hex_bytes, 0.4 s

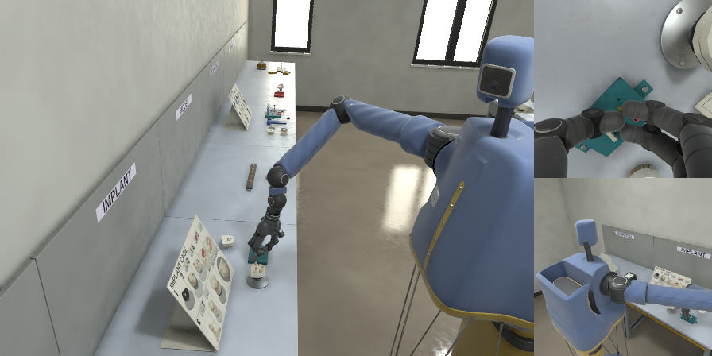R 18 1098 1478, -21 98 -1, -77 -17 -61, 0, tips 0 -9 158, 15 8 160, -15 7 159. Base. Camera 1139, 2 45 89, 100 -4 0

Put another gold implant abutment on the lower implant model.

85F8EC59080B7A8923FFF800800800800800800800800800800800800
